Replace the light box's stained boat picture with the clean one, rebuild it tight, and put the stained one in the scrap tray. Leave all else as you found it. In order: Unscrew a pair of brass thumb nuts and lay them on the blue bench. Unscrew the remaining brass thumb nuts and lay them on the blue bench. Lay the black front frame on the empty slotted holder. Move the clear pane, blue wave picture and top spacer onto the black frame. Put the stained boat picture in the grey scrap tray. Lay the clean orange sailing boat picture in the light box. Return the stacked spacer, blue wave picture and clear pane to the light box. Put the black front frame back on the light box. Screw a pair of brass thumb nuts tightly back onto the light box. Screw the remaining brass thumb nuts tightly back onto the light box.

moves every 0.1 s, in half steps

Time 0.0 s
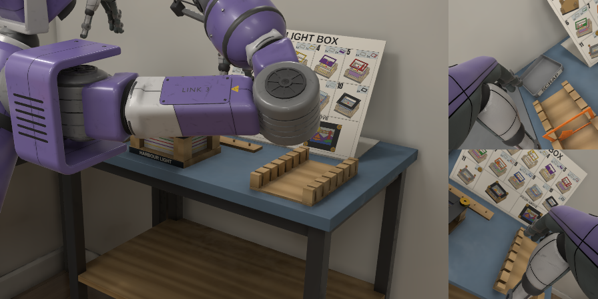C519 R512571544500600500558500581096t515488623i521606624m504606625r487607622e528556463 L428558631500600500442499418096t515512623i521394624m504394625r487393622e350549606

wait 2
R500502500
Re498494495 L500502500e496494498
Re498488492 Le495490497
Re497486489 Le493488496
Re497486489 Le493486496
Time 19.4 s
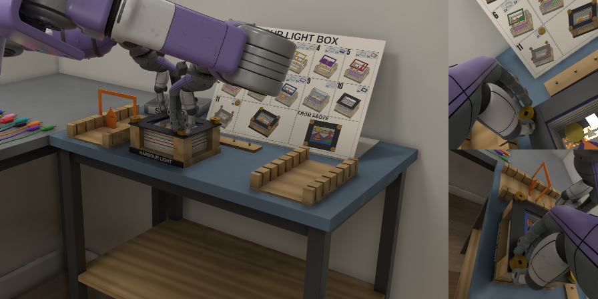C519 R483600572501600500436500577017t515530624i524563625m506561625r490542557e518544485 L470600617500600500452500412017t514470624i523438625m506439625r490458557e382555593

R500500500499426502500t500504499i499497499m500499499r500500499 L500500500500426500500t501495498i500502499m500501499r500499500
R500500500501456503500t500499500i500499500m500499500r500499501 L500500500499456502500t500499500i500499500m500499500r500500501
R498502499500506500500t500499500i500501500m500501500 L500500500499506502500t500501500r500501502
R501502498499556497500t500498500i500502500m500502500e513488462 L500500500501556503500t501501500i500498500m500498500e457486518
R499502497498586499500t500498500i500502500m500503500 L498502499501584503500t501501500i500497500m500498500
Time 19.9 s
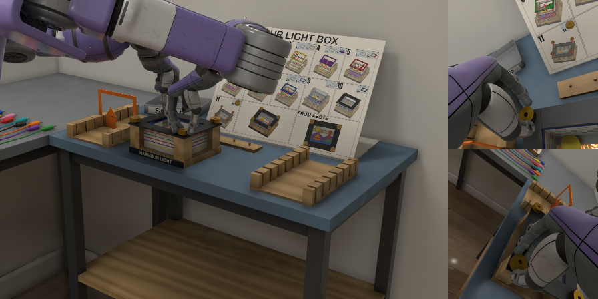C519 R483601572501600499424501565020t515528624i524564626m506563625r490541557e518544488 L470600618500600500468500405020t514473624i523437625m506438625r490459558e386556591

R498498499502594501500t500497500i500503500m500503500e502520449 L498500499500594500500t501502500i500496500m500496500
R496500500502592501500t500497500i500505500m500506500r500500504e481564458 L498502499498594499500t501504500i500495500m500494500r500501503
R499498502503590499500t500499500i500502500m500503500e463588471 L500500500500592500500t500501500i500499500m500497500e461466522
R502500501501590498500t500501500m500501500r500499505e457582491 L500500500500588500500t500499500r500501504
R503500499500590500500t501501500m500500501r500499506 L499500502500588500500t500498500i500499500m501500500r500500506
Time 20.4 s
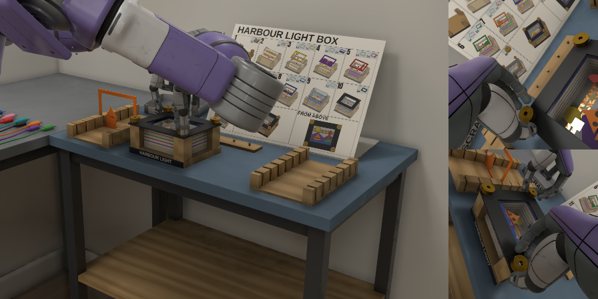C519 R483601572500600499497501600027t514526624i524568626m506568625r490541562e513558479 L470601617499600501408500460027t514475624i523433625m506433625r490460561e374549597

R502498501500590500500t501505500i500494499m500496500 L499500502498588499500t501494500i500504500m501505500
R499500502501590498500i500494500m500495500 L499500502498588499500
R499500502501586498500t500504500m500494500 L501500503500586500500t500495500m500505500
R499498502501562498500t500502500i499500500m500500499 L502500501501564498500t500499500i500499500m500501500
R499500502498530499500t501506498i499499499m500499499r500500498 L501500498500532500500t500496498i500502499m500501499r500500499
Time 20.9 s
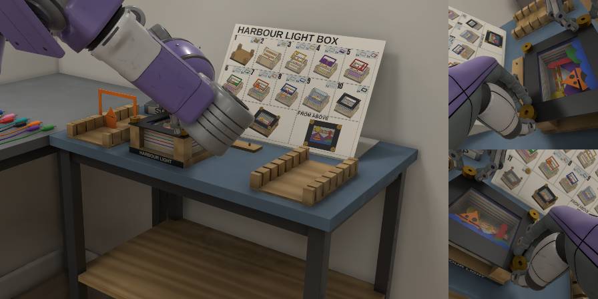C519 R483600572500600501565500576020t513528625i524562626m506563625r490540566e502570487 L470600618501600500405501532019t515471625i523435625m506437625r490460566e382546597

R497500501498484499500t503511497i499497498m500498498r500500497 L500500500500484500500t500491497i500504499m500502499r500500497
R497500501498442499500 L500500500500442500500t500490497m500503498
R500500500500416500500t503511497i500496499m500496499r500500497e549458454 L499498497500418500500r500500497
R500498500500408500500t501511497r500500497 L502498496498412499500t502491498i499504499m499504499r500500497e464532490
R500498500500406500500m500498500 L504498497498410499500t503491498e487566468
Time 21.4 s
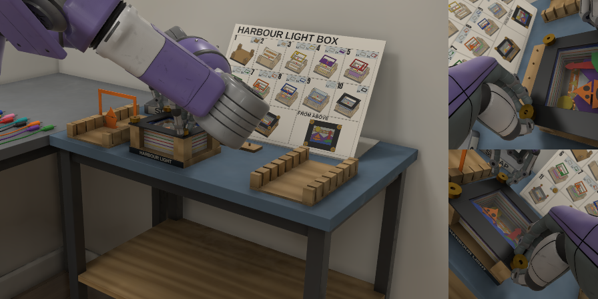C519 R483601572501600500522500597017t515530624i524563625m506561624r490540562e509563481 L470601617499600500401499485017t513469624i524436625m506437625r490460562e374549597

R499500502499404502500t500510498i499495499r500500497 L503498499498404499500t504490498r500500497e510574460
R500500500499402502500i499494499m500497499 L502498501500402500500r500500497
R500500500501400503500r500501497 L502498501500398500500
R502500501501400503500 L502498501500398500500r500499497
R500500500500400500500r500501498 L502500501502398501500m500502499
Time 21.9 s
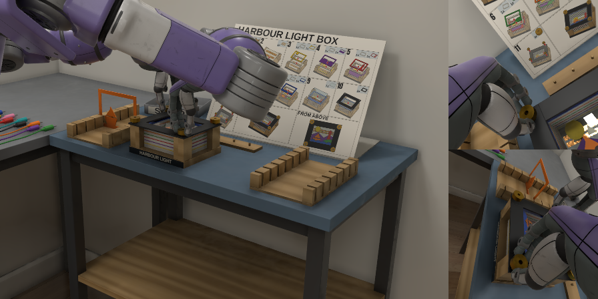C519 R483601572500600500439501579017t514530624i524563625m507562624r490541558e515553483 L470601617500600499449499414017t514469624i523437625m506439625r490459558e382562588

R500500500500418500500t500504499i499497499m500499499r500499500 L502500501502418501500t502495499i500502500m500501500r500500499
R500500500500456500500t499500500i500499500m500499500r500499501 L502498501502456501500t500499500i500499500m500499500r500501502
R500500500500510500500t500499500i500501500m500501500e504494493 L502500501500508500500t500501500m500499500r500501502
R500500500500562500500t500498500i500501500m500502500 L502500501499562502500t501501500i500498500m500498500
R499502497500596500500t500498500i500502500m500503500e503522438 L498502499501596503500t501501500i500497500m500497500e426482533
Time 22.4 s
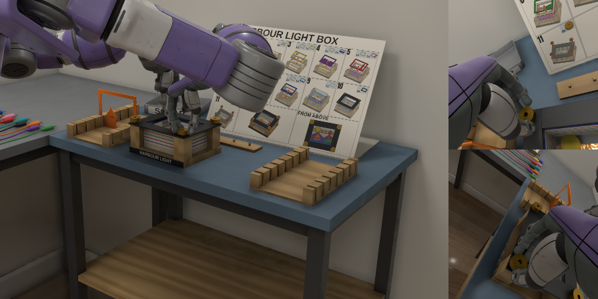C519 R483600572501600500425501567020t514529624i524565626m507563625r490540558e515551486 L470600618501600500466500406021t513472625i523436625m506437625r490460559e387563586

R496502498500608500500t500497500i500503500m500503500e477564445 L496502498501610503500t501502499i500496500m500496500
R497500501502610501500t500498500e450592462 L498500499500612500500i500498500r500500501
R501498503503604499500t500499500i500501500e444582486 L499500502498604499500i500500501r500500503
R502498501501600498500t501501500i500498500m500501501r500500506 L499500502500600500500t501499500i500499500m501500500r500500507
R502498501501600498500t501506500i500494500m500496501r500500508 L499500502500598500500t501496500i500504500m501504500e509460521
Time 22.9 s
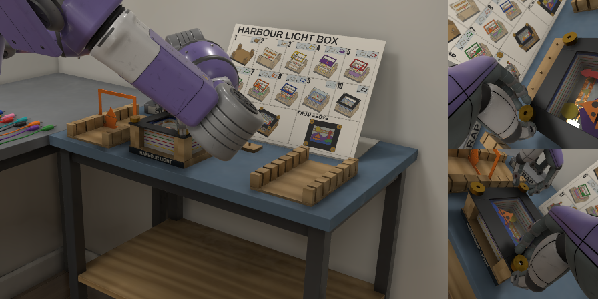C519 R483601572500600500511500599025t514526624i524567626m507566625r490540560e505569479 L470601617499600501403499475026t514474624i523433626m506434625r490460562e375555594

R502500501501596498500t501505500 L499500502498594499500i500506500
R500500500501592498500t501501500i500498500m500499500 L500498504498590499500t500496500i500504500m500504500
R498500499498562499500t501505499i499498499m500500499r500501500 L502500501498560499500t500497500i501500500m500499500
R497500501498524499500t502509497i499497498m500498498r500500497 Li500502499m500501500
R500500500498470499500t502512497i499495498m499496498 L498500499500472500500t501494499i499505499m500503499r500500498
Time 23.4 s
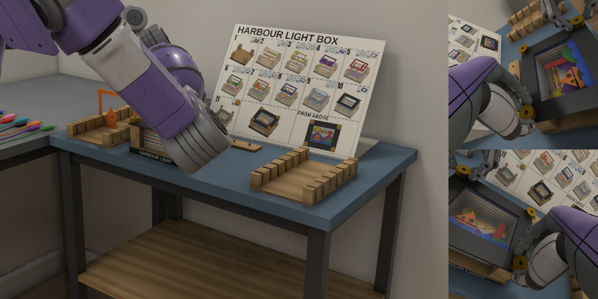C519 R483601572500600500567500574019t513529624i523562625m507563625r490541565e494577487 L470601618500600500406500535020t515470624i524435626m507436625r490460566e384550595

R500500500498426499500r500500497 L499500497500428500500t501490497i499507498m499505498r500500497e447524497
R500498500500404500500t502511497i499494498m500497499r500500497 L499500497500406500500e455552478
R500500500500394500500r500500497 L501500498500394500500t503490497i499507498m500506498r500500497e480572460
R500500500500390500500r500500497 L500498500501390498500r500500497
R500498500501388503500r500500497 L500498500501388498500
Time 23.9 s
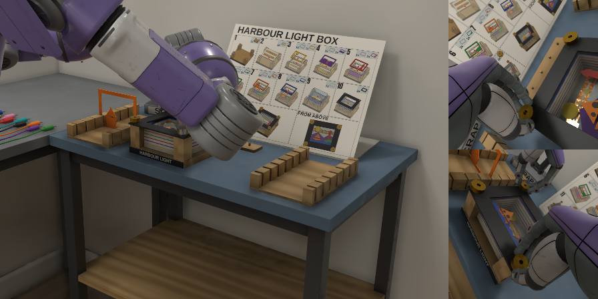C519 R483601572501600499492501600017t514530624i523563625m506562624r490540560e507566478 L470601617499600500410499456017t514469624i524437625m506438625r490460561e376562589

R500498500501386503500e534446525 L502498501501386498500r500500497
R502500501501384503500r500501497 L502498501500384500500
R502498501501392503500t500508498i500495499r500501499 L502498501500390500500t502492498i499505499m500503499
R500498500502424501500t500502500i500498500m500499500r500500501 L500498500500422500500t501497500i500501500m500501500r500500501
R500498500500472500500t500499500i499500500m500501500 L500498500502472501500t500499500i500499500m500499500
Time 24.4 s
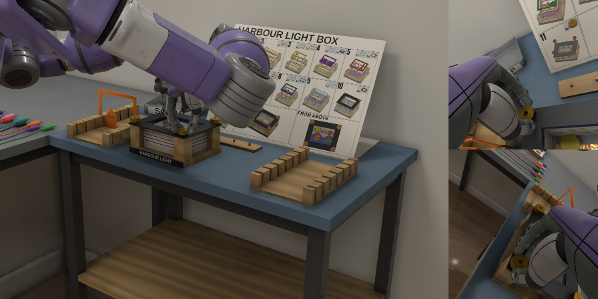C519 R483601572500600500415500553018t515530624i524563625m506562624r490541558e511558489 L470601617501600499482499402018t514471624i524437625m507438625r490460559e392568581

R500500500498536499500t500498500i499501500 L500500500502534501500t501500500i500498500m500498500
R500500500498586499500t500498500i500502500m500502500 L500500500502586501500t501501500i500497500m500497500r500500501
R496500498500610500500t500498500i500502500m500503500e484548437 L498500499502610501500t500501499i500497500m500497500
R498500499503616499500t500499500i500500499m500501500e460568452 L500500500500618500500t500500499i500499500m500499500
R500500500503614499500i500500499 L500500500500614500500t500501500i500499500m500499500
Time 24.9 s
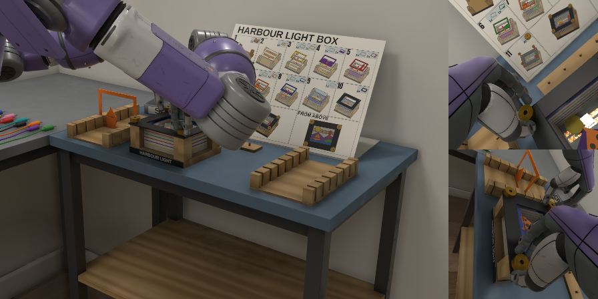C519 R483601572500600499469501595023t514527624i523566625m507566625r490541559e507566479 L470601617499600500423499436023t514472624i524434625m507435625r490460560e379565587

R501498503501610498500r500500501 L499498502501610498500i500499500m500498500r500500502
R499500502500608500500t501504501i500497501m500496501r500500507 L499500502498608499500t501497501i500505500m500504500r500500506
R499500502500604500500i500498501 L501500503498604499500t501496500m499500500
R500500500501596498500t501505500i500497500 L502498501499594497500t500497500i500502500
R500500500501564498500i500500499m500500499 L500498500499562497500t500497499i499501499m500501499r500500501
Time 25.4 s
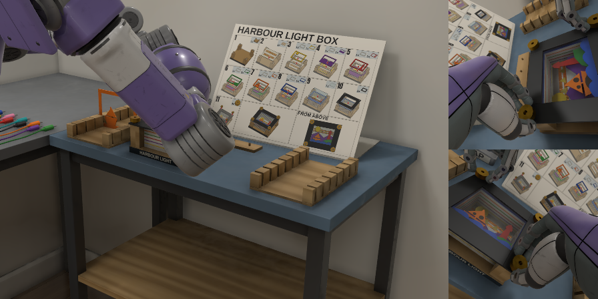C519 R483600572500600500559500581019t514528625i523563625m507562626r490540566e494578485 L470601617500600500403500525020t515471625i524436626m506435625r490460566e383555592

R499500502498530499500t502508497i500499499m500499498r500500498 L500498500500530500500t500492498i499503499m500503499r500500497
R499500502498510499500t503512496i500497499m500497498r500500497 Lt501490497i499505498m500505498
R499500502 Lt500494498i499504499m500502499r500500497
Rt503513497i500496499m499496499r500500497 Lt500493498i499505498m500503499r500500497
R499500502r500500497 Li499505499r500500497
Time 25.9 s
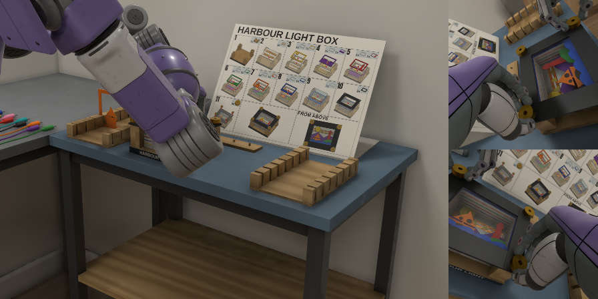C519 R483600572500600500569499572017t513530624i524562625m506561624r490541563e491579488 L470600617500600500407500537018t515469624i524436625m506437624r490460562e386554592

R499500502500490500500 L499500502500492500500
R499500502498454499500i499497499m500497499r500500497 L499500502500456500500t500492498r500500497
R499500502497418501500 L499500502500418500500m500503499
R499500502499400502500t502512497i499496499r500501497 L500500500500402500500r500499497
R499500502499394502500t501511497 L500500500499398497500t502491498i499506498m500504499
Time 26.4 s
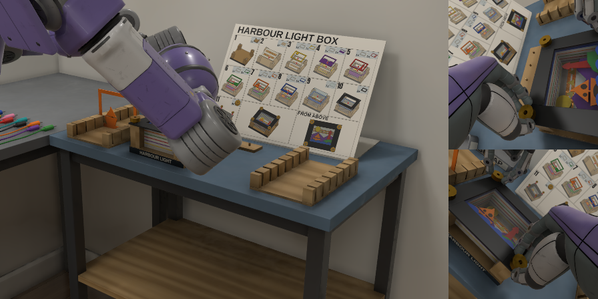C519 R483600572501600500527500596017t515530624i523563625m506560624r490541558e500574480 L470600617499600500401499489017t514469624i524436626m506437624r490459558e377558592

R499500502500396500500 L500500500499398497500t502490498
R499500502499392502500t500511497r500501499 L502500501498390499500i499506498r500499499
R500500500499386502500 L502500501500382500500
R500502500499382502500 L501500503500380500500t502490497r500499499
R498500499501392503500t500507498i500497499m500498499 L501500503500392500500t501493498i499504499m500503499
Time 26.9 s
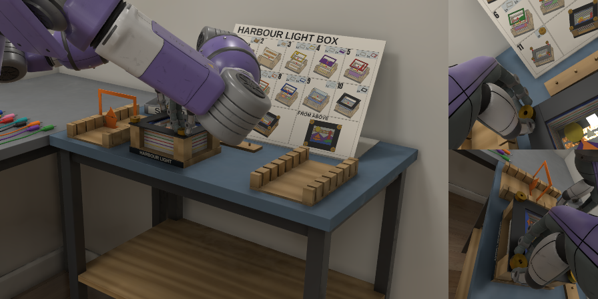C519 R483601572501600499434501575016t515531624i524563625m506561624r490542556e509562484 L470600617501600500455500411017t514469624i524437625m506438625r490458556e385567584

R498500499501428503500t500501500i500499500m500499500 L499500502500428500500t500498500i500501500m500501500
R498500499500484500500t500499500i499500500m500501500 L499500502501484503500t500501500i500499500m500499500r500501501
R498500499498550499500t500498500i500501500 L499500502501550503500i500498500m500498500
R499502497500598500500t500498500i500502500m500502500 L500500500501598503500t501501500i500497500m500497500e424486537
R499500497501614498500t500497500i500503500m500502500 L498502499500616500500t500501500i500496500m500496500
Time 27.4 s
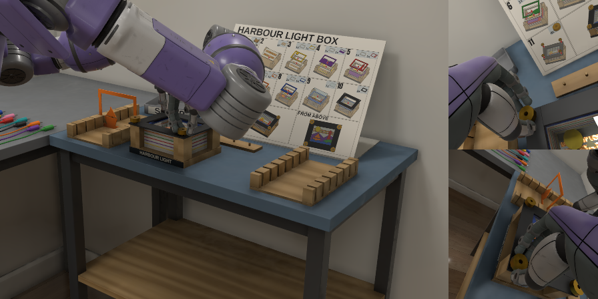C519 R483601572500600499437501578021t514528625i524565625m506563625r490542556e509562483 L470600617500600500451500413021t514472625i524435625m506436625r490459557e385566584

R500498500503618499500 L498500499500618500500i500498500m500498500
R499498502503610499500m500500499e465544484 L499498502500608500500
R499500502502606501500t501503500m500500501r500498506 L499500502498604499500t501497500m500500501r500501508
R501498503502604501500t501506500i500496500m500497501r500498510 L501500503498604499500t501495500i500504501m500504501r500501509
R499498502501602498500 L501500503498602499500i500504500
